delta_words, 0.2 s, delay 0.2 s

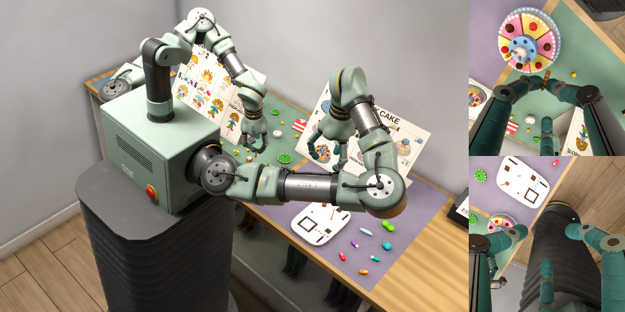R 295 846 910, 0 100 0, -66 0 -75, 53, tips 0 -35 147, 30 17 147, -30 18 146. L 121 1073 1188, 12 99 1, -91 11 -41, 41, tips 0 6 146, 11 -8 149, -56 -33 147. Base. Camera 2018, 3 68 73, 100 -4 0

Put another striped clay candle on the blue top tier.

R right 0 close 1t500500500i500500500m500500500 L right 49 down 15 near 36 tipaway 2 cw 15 tipright 1 close 15t500496498i494506497m500500500 B500500500
